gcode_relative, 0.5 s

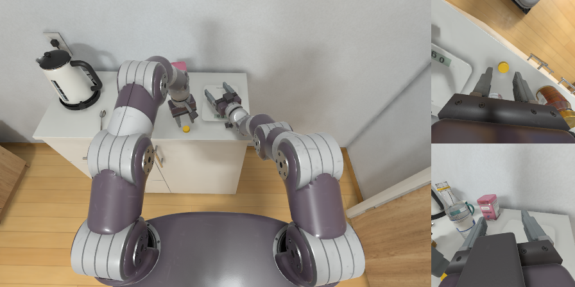R 692 11 124, 86 51 -5, 51 -86 0, 78. L 566 137 69, 1 0 -100, -41 91 0, 45. Camera 13 1 804, 52 1 -85, 2 -100 0

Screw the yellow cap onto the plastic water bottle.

T1 G91 G1 X0.5 Y0.4 Z-0.5
T2 G91 G1 X1.2 Y1.8 Z-10.1 A0.0 B0.0 C0.0 S42.4
